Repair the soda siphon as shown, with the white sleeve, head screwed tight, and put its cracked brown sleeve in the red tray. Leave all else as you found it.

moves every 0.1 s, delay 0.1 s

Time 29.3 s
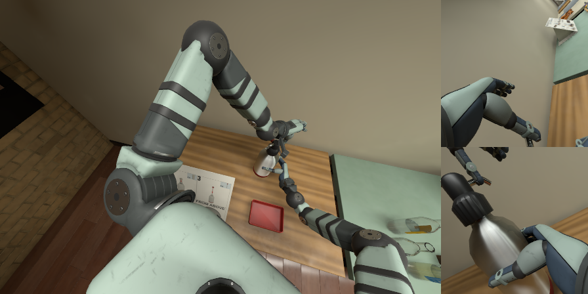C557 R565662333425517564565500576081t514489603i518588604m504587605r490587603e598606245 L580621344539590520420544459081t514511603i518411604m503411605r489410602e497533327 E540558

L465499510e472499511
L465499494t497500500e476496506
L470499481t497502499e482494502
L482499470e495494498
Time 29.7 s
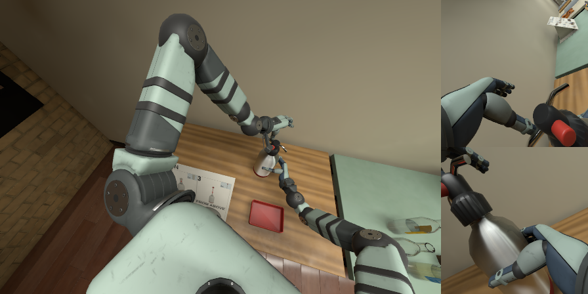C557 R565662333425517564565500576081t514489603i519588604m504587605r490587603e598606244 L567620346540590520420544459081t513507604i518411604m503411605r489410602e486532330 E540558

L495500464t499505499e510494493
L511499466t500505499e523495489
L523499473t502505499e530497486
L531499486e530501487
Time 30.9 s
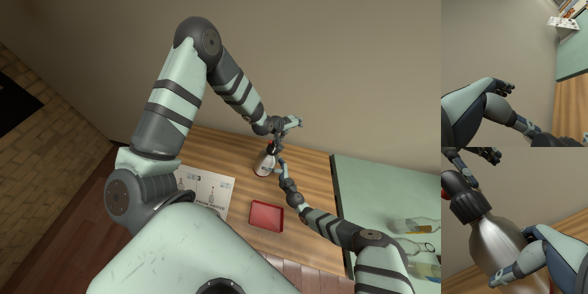C557 R565662333425517564565500576081t514489603i519588604m504587605r490587602e598606244 L576619347539590520420544459081t517510603i518411604m503411605r489410602e493532328 E540558

L466498487t495500500
L476499474t495502499
L488499466e500495497
L503500465500500501500t499505498e515496492
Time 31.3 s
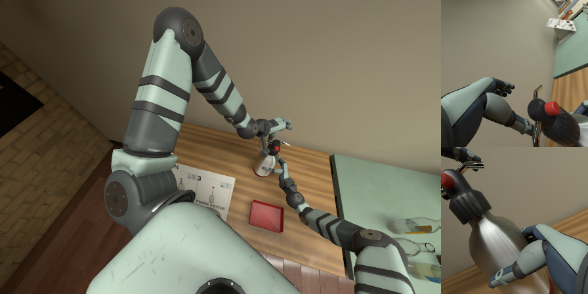C557 R565661333425517564565500576081t513489603i519588604m504587605r490587602e598606244 L564619341540590520420544459081t511506604i518411604m503411605r489410602e485530329 E540558

L517500469t501506499
L528500479t503505499
Rt496529502r500492502 L535499492t504503499
L533499508t505500500
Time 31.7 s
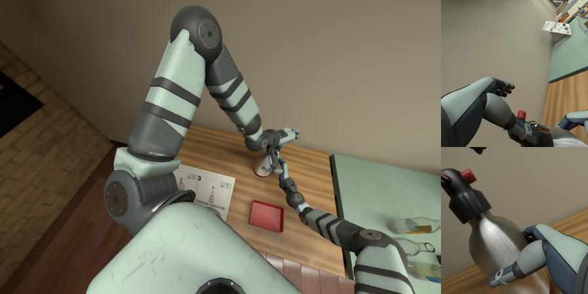C557 R565662333425517564565500576081t514489603i518588604m504587605r490587602e598606245 L572619331539590520420544459081t509513602i518411604m503411605r489410602e494528325 E540558

L527499521t504498501
L513499530t505497502
L499499534t504496502
L485499531t501496502
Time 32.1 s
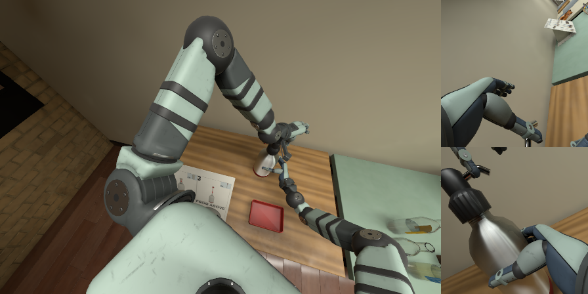C557 R565662333425517564565500576081t514489603i518588604m504587605r490587603e598606245 L581619340539590520420543459081t517514602i518411604m503411605r489410602e498531324 E540558

L473499523t496496501
L466499509t494497501
L464499495t493499500
L471500480t494501499
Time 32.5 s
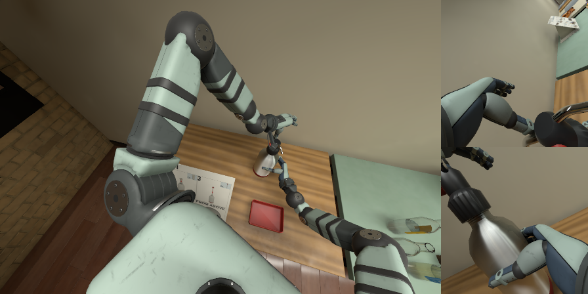C557 R565662333425517564565500576081t514489603i519588604m504587605r490587603e598606244 L570619348539590520420544459081t516507604i518411604m503411605r489410602e490531328 E540558

L481500469t496503499
L494500467t498505498
L506499469t501505498e514497493
L515499475
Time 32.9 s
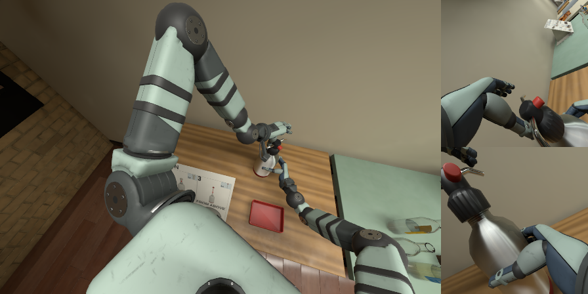C557 R565662333425517564565500576081t514489603i518588604m504587605r490587603e598606244 L564619336539590520420544459081t508508603i518411604m503411605r489410602e487528327 E540558

L519500482t502503499
Rt496528502i499473503r500493501 L521500490t502501500
L520499496t501500501
Rt495527502i499474503 L508501499498500503500
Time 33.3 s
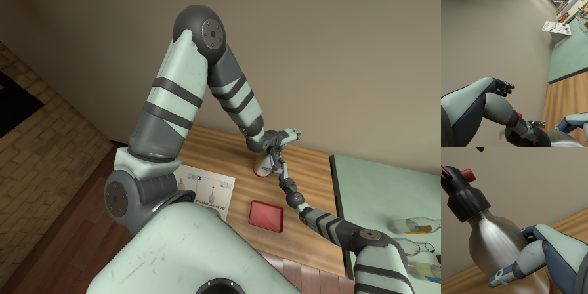C557 R565662333425517564565500576081t514488603i518588604m504587605r490587603e598606245 L572619330539590520420544459081t510511602i518411604m503411605r489410602e495528324 E540558

Rt495524502i499476503m500488500 L491505499496500508500
Rt495521502i499477503m500489500 L483508501494500512500t502499500
Rt495520502i499478503 L483510503493500514500
Rt495518502i499479504m500490501 L486512505493500514500t501500500
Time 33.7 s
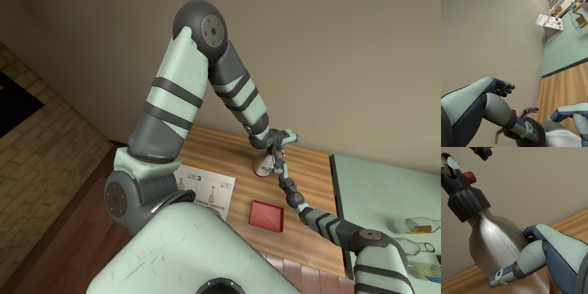C557 R565662333425517564565500576081t514488603i518588604m504588605r490587603e598606245 L569622330527595513415530457081t512510603i518411604m503411605r489410602e496526322 E540558

Rt495517502i499480504 L489512507494500513500
Rr500494501 L492512506495500512500
Rt496523502i499474503m500488500r500493502 L495512505495500510500
Rt496527502i499472503m500487500r500492502 L497512503496500508500
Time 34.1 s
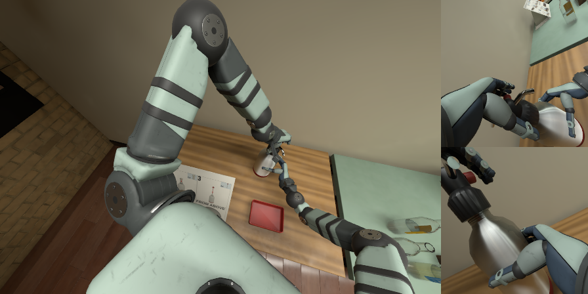C557 R565662333425517564565500576081t514489603i518589604m504588605r490587603e598606245 L565628333509600505411510455081t512511603i518411604m503411605r489410602e496525321 E540558

L497511503497500507500
Rt496525502i499475503r500493501 L497507501498500505500
Rt495521502i499477503m500489500r500494501
Rt495519502i499479504m500490501
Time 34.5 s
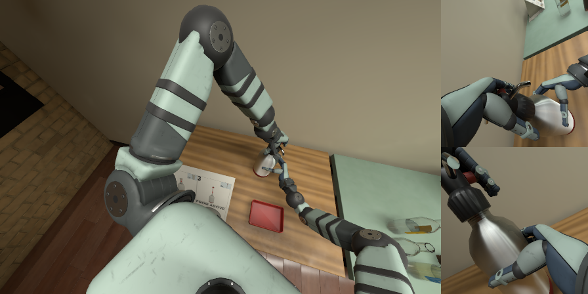C557 R565662333425517564565500576081t514489603i518588604m504587605r490587603e598606245 L563632334500600500411500455081t512511603i518411604m503411605r489410602e498527321 E540558

Rt495518502 L500500499500500500500
Rt496517502m500490501
Rt496524502i499473503m500488500r500493502 Lt500496501i500501500r500501500
Rt496527502i499471503m500487500 Lt500491501i500504501m500504500r500504500
Lt500488501i500507501m500507500r500507500
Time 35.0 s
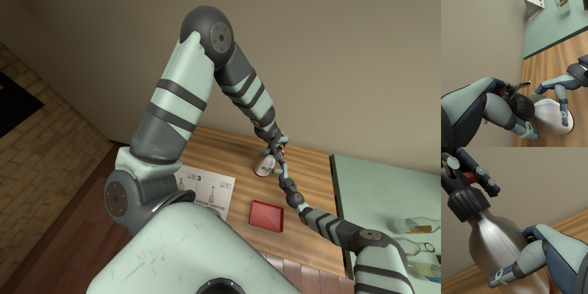C557 R565662333425517564565500576081t514488603i518588604m504588605r490587603e598606245 L563632334500600500411500455081t512510603i518411604m503411605r489410602e498527321 E540558

Rt496525502i499475503 Lt500488501i500503501m500510500r500510500
Rt495521502i499477503m500489500r500494501 Lt500489500i500495499m500511500r500511500
Rt495519502i499478503 Lt500489500m500511500r500511500
Rt496518502i499479504m500490501 Lt500489500m500511500r500511500
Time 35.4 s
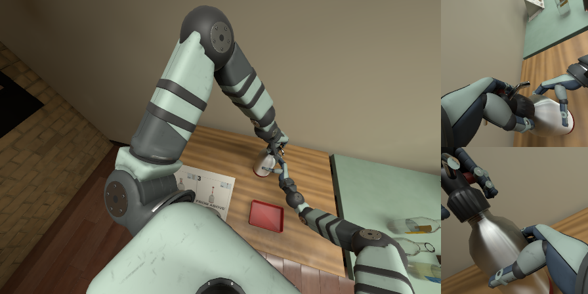C557 R565662333425517564565500576081t514488603i518588604m504587605r490587603e598606245 L563632334500600500411500455064t513496605i518418606m503421605r489421602e498527321 E540558

Rt496517502 Lt500488500m500511500r500511500
Rt496516502r500495501 Lt500501500m500511500r500511500
Rt496523502i499473503m500488500r500494501 Lt500493499i500503501m500502499r500495500
Rt496527502i499471503m500487500r500493501 Lt501478495i499511502m500505498
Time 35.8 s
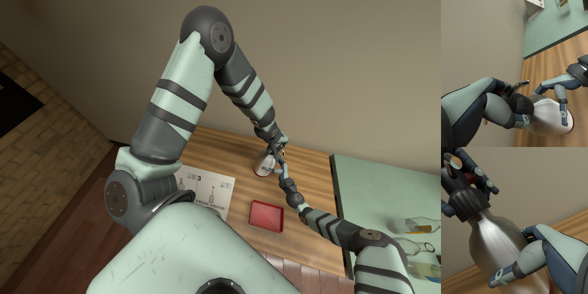C557 R565662333425517564565500576081t514488603i518589604m504588605r490587603e598606245 L563632334500600500411500455055t513490605i518414605m503431606r489434602e498527321 E540558

Rt496526502i499472503 Lt502464490i499519503m500507498
Rt496524502i499475503m500488500 Lt502465490i499517502m501511498
Rt495521502i499476504m500489501r500494501 L501496500t501469490i500513500m501516497r500505500
Rt495519502i500477504 L501492500m501519496
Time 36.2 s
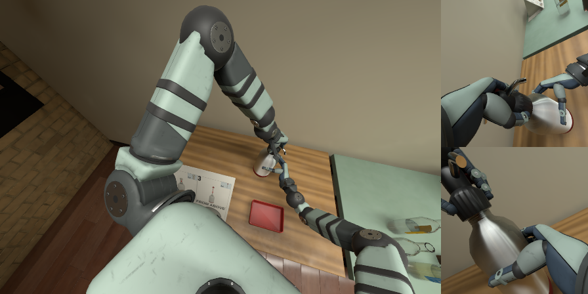C557 R565662333425517564565500576081t514489603i518588604m504587605r490587603e598606245 L563632333500600500411500455044t514484604i517428608m502427606r489427602e499527321 E540558

Ri500476504 L501485500
Rt495526502i499471503m500487500r500493502 L500481500t500469490r500501500
Rt495527502 L500481500t500470489m502519496r501500500
Rt495526502i499472503 L499482499
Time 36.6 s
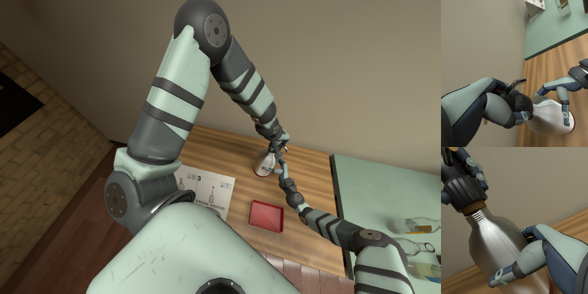C557 R565662333425517564565500576081t514489603i518588604m504588605r490587603e598606244 L563627334500600500411500455043t515483604i518429608m502427605r489430602e496524320 E540558

Rt495523502i499474503m500488500 L499487499
Rt495521502i499476503m500489500r500494501 Lt499470490m501520496r500504499
Rt495519502i499477504
Rt495518502m500490501 Lr500502500
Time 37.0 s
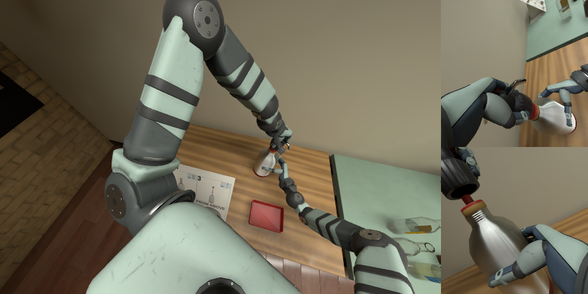C557 R565662333425517564565500576081t514489603i518588604m504587605r490587604e598606245 L563622334500600500411500455043t514483604i518429608m503427606r490430602e494521318 E540558

Rt495517502i499478504 Lt499470489r500499500
Rt495521502i499474504m500489501
Rt497512502i500485503m500494500r500497501 L495497501i499509500r500502500
Rt500501500i500499500m500499500r500499500 L487493506r500505500
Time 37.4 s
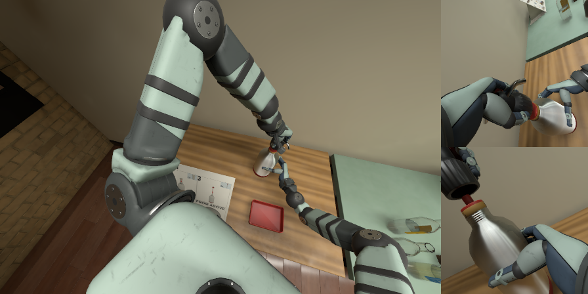C557 R565662333425517564565500576081t514489603i518589604m504588605r490587603e598606244 L563622334500600500411500455043t513483604i518429608m503427606r489429602e494521318 E540558

Rt500499500i500501500m500501500r500501500 L478491510
R500500499 L471494512r501502500
R504499495t499500500i500500499m500501500r500501499 L469504513r501500500
R511497489i499500500m500501500r500502499 L470520513500499499500
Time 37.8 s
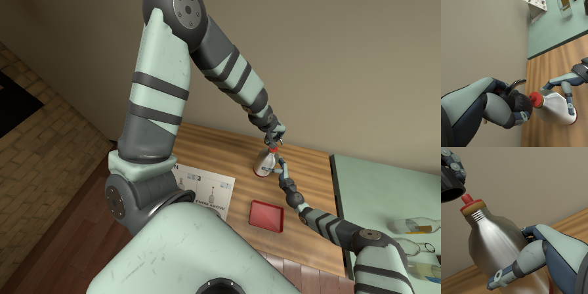C557 R565662333425517564565500576081t514486602i519591603m504589605r490588603e598606244 L555620337500600500411500455043t513483604i518429608m502427606r489430602e486519320 E540558

R516495485500501498500t500497499i500504497m500504498r500505497 L474536511r500503500
R516494486500502495500t500493496i500508495m499508496r500508496 L479545508500499499500e496535528
R511494489499503491500t499492495i500511493m499510494r500509495 L483550507
R505493493498504486500t503492494i499512492m499511493r500510493 L484552506r500501500
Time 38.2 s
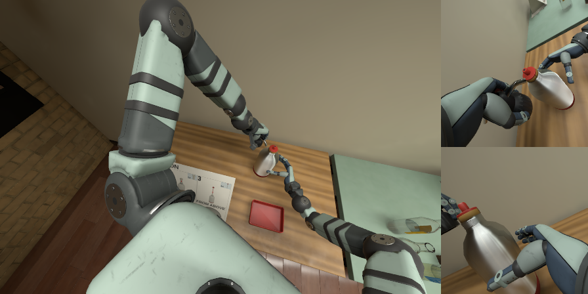C557 R571661328427520565566498575081t514483601i518594601m504593603r490593600e603603241 L544633343501600500411501454043t513483604i518429608m502427606r489430602e481528329 E540558

R499491495497505483500t500492494i499512491m500511492r500511492 L484552506
R497489497497504482500t499493494m500508494 L484552505
R496487498496503482500r499508494 L484551504500501500500t499470490r501503499
R494485499495503482500i500501499r499504497 L486549503500501501500
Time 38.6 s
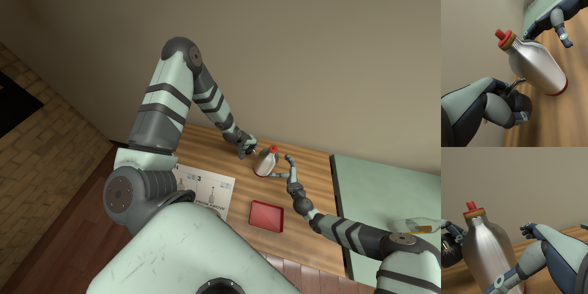C557 R572658326438538568569485571081t514473594i518608591m504606595r490605592e606594242 L538656345501600500411501453043t513483604i518429608m502427606r489430602e482546338 E540558

R493483500494502483500i500499501r500501499 L489545502
R492482502493501483500i500498502 L494537500
R491480503492500484500 L497529499
R491479504491498484500 L499522499500501500500
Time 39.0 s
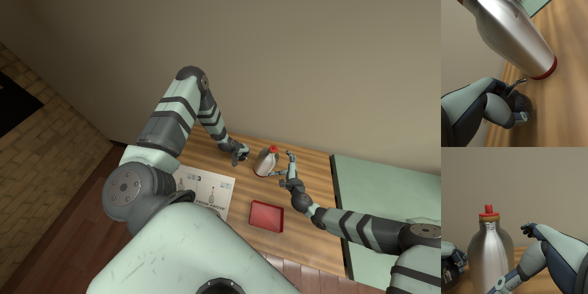C557 R570652326453558566566474571081t513471592i518608591m504608593r490609590e607582246 L533676347500600500411500454043t512484604i518429608m502427606r490430602e484563341 E540558

R491478505490497484500 L500516499
R490478505489496485500 L501510498
R491478505489494486500 L500506498
R493479506489493486500
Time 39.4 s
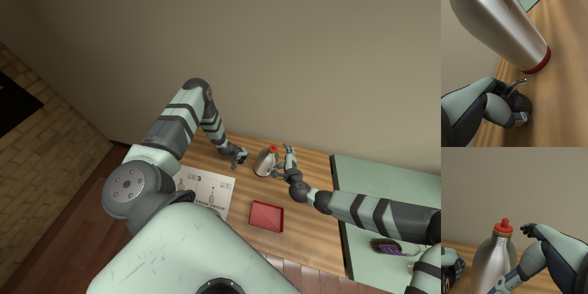C557 R567644329466576555556470577081t513471592i518607592m504608593r490608590e605565250 L533684347500600500411500455043t512484604i518429608m502427606r490430602e487570341 E540558

R493480506489492487500
R494482506488491488500e487474506
R495483506488490488500e486477506
R496483506489489489500 L500499499m502520495r500502500
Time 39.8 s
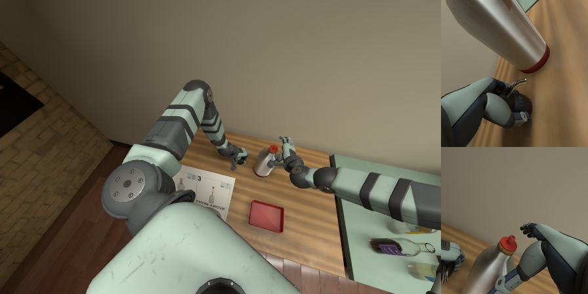C557 R564636331476589538541474587081t513471592i518607592m504608593r490608590e601552252 L533685347500600500411500455043t512484604i518429608m502427606r490430602e487571341 E540558

R496484505490488490500
R497484504490488491500
R497485503491487491500
R497486503492486491500
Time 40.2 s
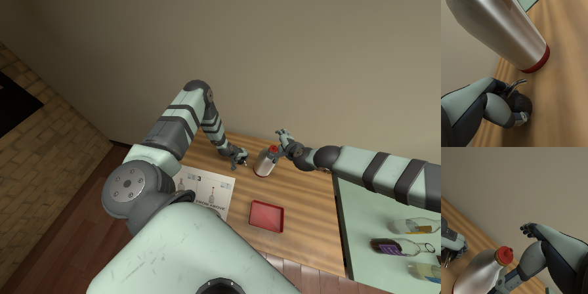C557 R563629333485597520522483596081t513471592i518607592m504608593r490608590e594542253 L533685347500600500411500455043t512484604i518429608m503427605r489430602e487571341 E540558

R498487502492485492500
R499487502492484493500
R499487501493484493500 Lt502470490i498509500
R499488500495486494500
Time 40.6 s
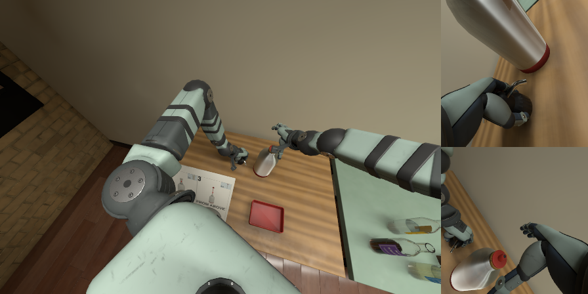C557 R562624335494600506499494600081t513471592i518607592m504608593r490608590e589536254 L533685347500600500411500455043t512484604i518429608m503427605r489430602e487571341 E540558

R499491499497490496500
R500496498499495498500
R500499498
hold
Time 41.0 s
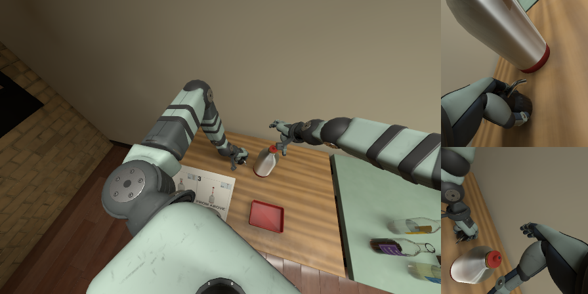C557 R562621335500600500484500599081t513471592i518607592m504608593r490608590e587534254 L533685347500600500411500455043t512484604i517429608m503427605r489430602e487571341 E540558

hold
hold
hold
L501498499
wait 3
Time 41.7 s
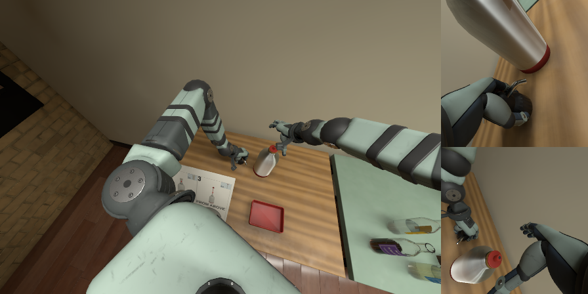C557 R562621335500600500484500599081t513471592i518607592m504608593r490608590e586534254 L533685347500600500411500455043t512484604i517429608m503427605r489430602e487571341 E540558

hold
Rt500503503i501496504m500498502r499494503
Rt501509507i502489508m501492506r499467508
Rt501514510i502486510m501487510r501435491
Rt501515509i501487508m502486509r502436467
Ri501491505m501489506r501461463
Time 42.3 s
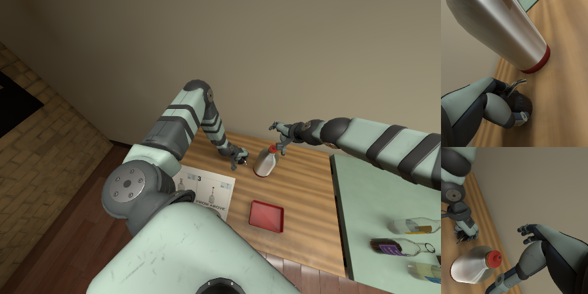C557 R562621335500600500484500599081t514479598i519599599m504601599r490572597e586534254 L533685347500600500411500455043t512484604i517429608m503427605r489430602e487571341 E540558

Rt499506502r501488476
Rr501498492
Rr501499495
R501503498t499507501i500496501m500496500r500500496 L500499498t501482496i499505500m501511498r500501500
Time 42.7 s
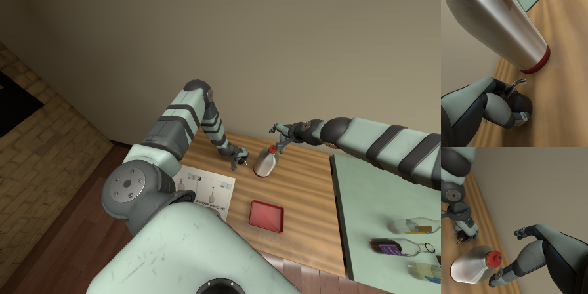C557 R562621335500600500484500599081t513490603i520590604m505590605r491534560e586534254 L533685347500600500411500455043t512484604i517429608m503427605r489430602e487571341 E540558

R503512497t500511501i500493501m500493500 L500499498500499500500t500498500i500501500m500501500r500501500
R504519497t500513501i500491501m500490500 Lt500501500i500499500m500499500r500499500
R503519497t500512500i500490500m500489500
R502515498t500511500i500490500m500489500 Lt500500499i500499500m500499500r500498500
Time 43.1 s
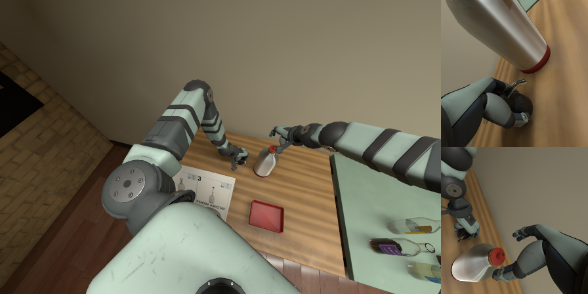C557 R563625335500600500484500599070t513500604i520582605m505583605r491534556e587536255 L533685347500600500411500454046t513486605i517428608m503426606r489430602e487571341 E540558

R501511498500500500500t500511500i500490500m500489500 Li500499500m500499500r500498500
R500507498t500511500i500490500m500489500 Lt500504500i500496500m500496500r500495500
Rt500512500i500489500m500489500 Lt500511500i500489498m500492500r500492500
Rt500509500i500489500m500489500 Lt500516500i500487497m500490500r500490500
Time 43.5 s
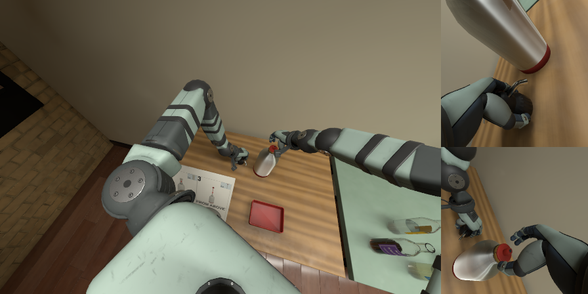C557 R564631334500600500484500599044t513513604i520570605m505569605r491534556e588540257 L533685347500600500411500454050t513487604i517426608m503424606r489427602e487571341 E540558

Rt500502500i500490500m500490500 Lt500514500m500493499
Rt500502500i500495500m500495500 Li500493498m500498500
Rt500500499i500499500m501500500 Lm500501500
Rt500506499i499498499m500499499r500500499 Lt500503500i500497499m500499500r500497500
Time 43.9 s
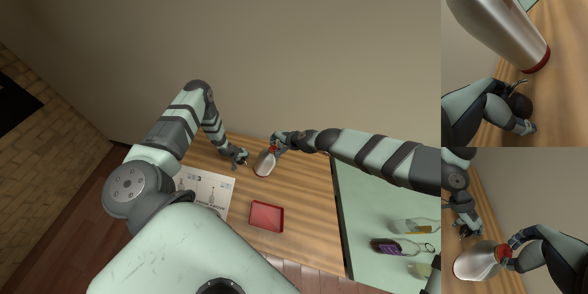C557 R564631334500600500484500599025t513520604i520558605m505557605r491534556e588540257 L533685347500600500411500454076t513503604i518415605m503415605r489417602e487571341 E540558

R500499499500499500500t499500500i500498500m500498500r501500500 Li500498499m500499500
Rt500502500i500496500m500496500
R500499498500500500500t500502501m500496501
R500500498i500495500m500496500
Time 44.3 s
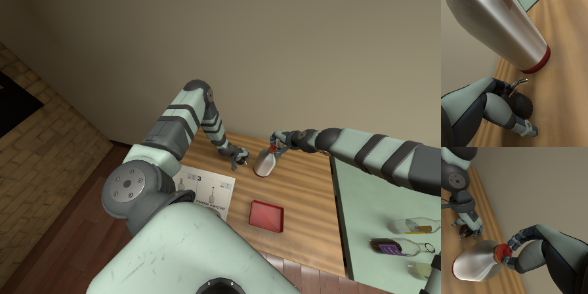C557 R564631335500600500483500599021t513523604i520556605m505556605r492534556e588540257 L533685347500600500411500454080t512506604i518413605m503414605r489414602e487571341 E540558

R500502498t500503500i500495500m500495500r499500500
R500503498t500505500i500495500m500495500
R500503498t500505500i500495500m500495500
Ri500495500m500495500
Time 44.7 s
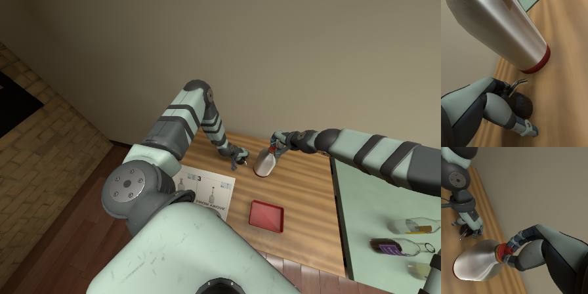C557 R564632334500600500483500599012t513526604i520550605m505550605r492534556e588540257 L533685347500600500411500454079t512506604i518414605m503414605r489414602e487571341 E540558

Rt500506500i500500499m500495500
R500503499t500505499i499497499m500498499
R500503498t501510496i499495498m499497497r500500498
Rt501516494i498492497m499495496
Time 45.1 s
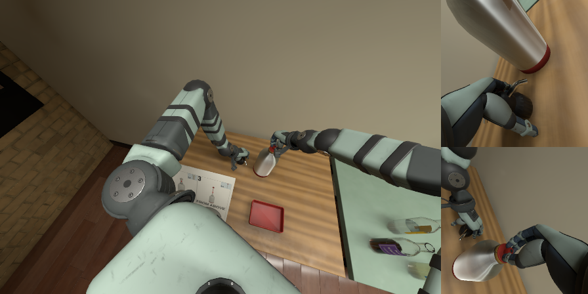C557 R564631335500600500483500599008t513527606i520549605m506547606r491534556e588540258 L533685347500600500411500454079t512506604i518415605m503414605r489414602e487571341 E540558

Rm499494497r500500497
R500499498
R500493498t502514495r500500498
R500486499r500500498
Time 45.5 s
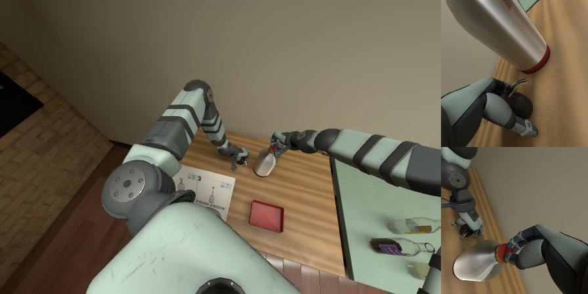C557 R564632335500600500483501599006t512529604i520548605m504547605r491534553e588540257 L533685347500600500411500454079t512506604i518415605m503414605r489414602e487571341 E540558

R500481498r500500498
R500475498
R500467498i499492497r500501498e500485490
R500458498e500482487 L500492499
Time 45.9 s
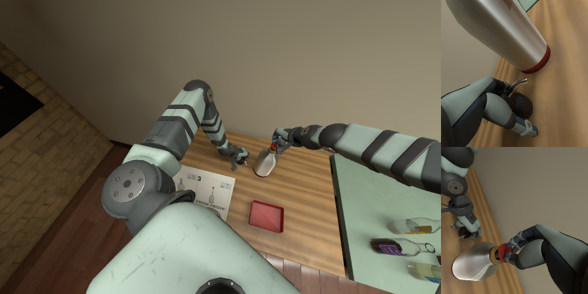C557 R564624334500600500483500599006t512530604i520548605m504547605r491534550e587535255 L533685347500600500411500454079t512506604i518415605m503414605r489414602e487571341 E540558

R500451498e496478486 L500481499
R500447499r500501498 L500467499501500499500e488473502
R500446498 L500456499502500497500
R499448498 L504449499504500494500
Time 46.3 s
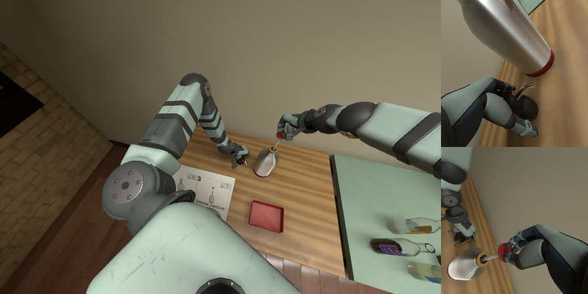C557 R564605334500600500483500599005t513530604i521548605m504546605r491535549e586526248 L533677347500600500411500454079t512506604i517415605m503414605r489414602e484564341 E540558

R500451498 L509447499505500492500
R501454499 L515447498504500492500
R502457499 L518448497504501494500
R509465495 L521449494503502497500
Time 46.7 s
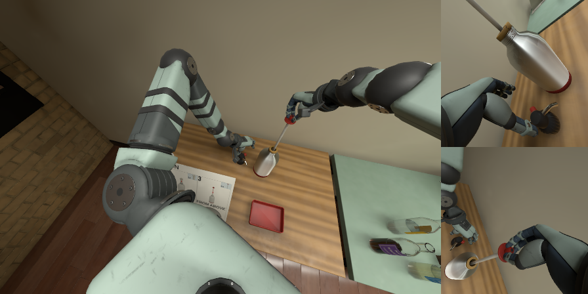C557 R564584335500600500483500599005t513530604i521548605m504546605r491535547e582517242 L537655347511599506412513455079t512506604i517415605m503414605r489414602e478549340 E540558

R521475490 L523449491501502499500
R532487486 L526451487500502501500
R538498484 L528454482499503503500
R541507483 L530462480498504506500
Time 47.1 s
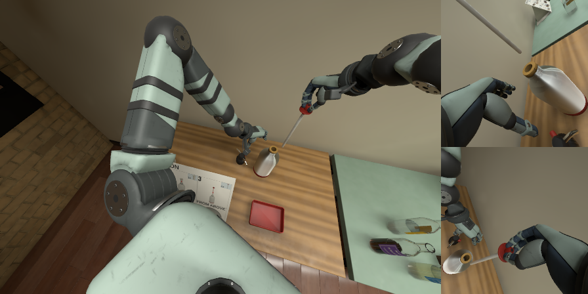C557 R572573332500600500483500599005t513530604i521548605m504546605r491535547e583514237 L547634344514599508411516458079t512506604i517415605m503414605r489414602e479532332 E540558

R542513482 L531473479496504508500
R539515484 L529487482496504508500
R534516486 L523498487496503507500i500497499
R525514490e516511494 L514502492497502505500
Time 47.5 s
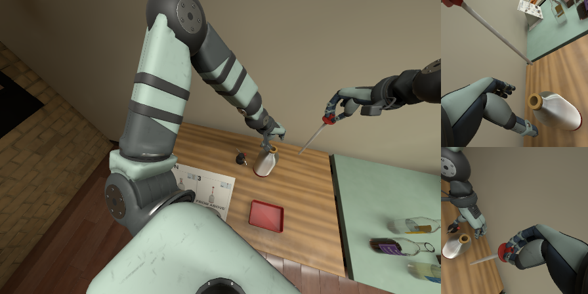C557 R588577325500600500483500599005t513530604i521548605m504546605r491535547e591517231 L559622336504600503408505462079t513506604i517415605m503414605r489414602e488522322 E540558

R517510492 Li500498500
R509505495t501513496i498491497r500501499 Li501500500
Li500501500
hold
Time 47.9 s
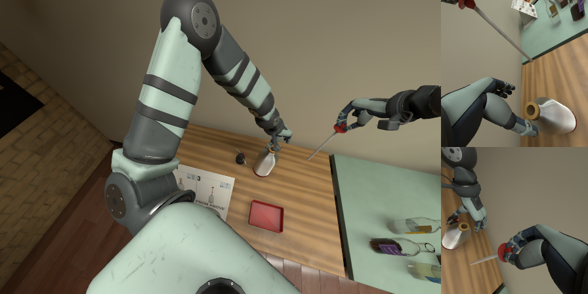C557 R597582322500600500483500599005t512530604i521548605m504546605r491536547e596519228 L563623334499600500407499464080t512506604i518413605m503414605r489414602e492522320 E540558

R499499499 L499500499i500501500
Li500501500
L500506500t500495500i500504500m500503500r500504500
L501516502t500492500i500507500m500507500r500507500
